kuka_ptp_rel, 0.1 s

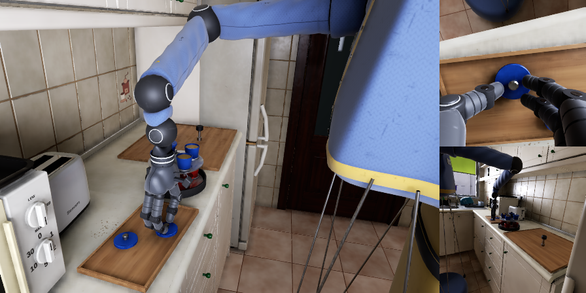R joints 85 4 -112 105 -70 -10 104, 560 146 938, 0 0 -100, 7 100 0, 26, tips 0 -25 177, 15 23 178, -15 23 178. Torso joints 904. Base. Camera 156 759 1462, 35 -86 -38, -92 -39 4

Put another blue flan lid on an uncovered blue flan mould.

GRIP(24.3)
SET_thumb({thumb_x 0.0, thumb_y 2.9, thumb_z 0.1})
SET_index({index_x 0.0, index_y -2.8, index_z -0.3})
SET_middle({middle_x 0.0, middle_y -2.6, middle_z 0.0})
